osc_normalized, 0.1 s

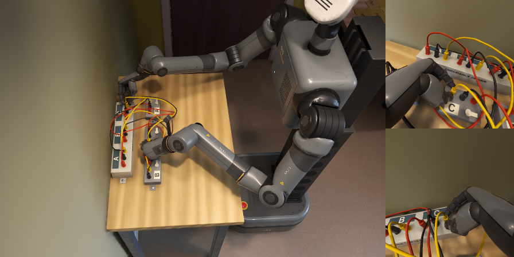R 693 -134 78, 12 67 -73, 90 -38 -20, 0, tips 13 36 123, 24 58 125, 6 45 63, -14 43 57. L 600 50 52, 21 -67 -71, -85 -49 21, 0, tips 9 -37 122, 24 -55 124, 6 -45 67, -13 -42 58. Base. Camera 480 724 1187, -4 -54 -84, -100 6 1

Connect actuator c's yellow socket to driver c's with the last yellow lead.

[0.000, 0.000, 0.000, 0.000, 0.000, 0.000, 0.96, -0.003, -0.010, 0.001, 0.000, 0.008, 0.000, 0.000, 0.000, 0.000, 0.000, 0.000, 0.000, 0.000, 0.000, 0.000, 0.000, 0.000, 0.000, 0.86, 0.007, 0.005, 0.004, 0.001, -0.009, 0.001, 0.000, -0.004, 0.013, 0.001, -0.002, 0.012, 0.000, 0.000, 0.000]
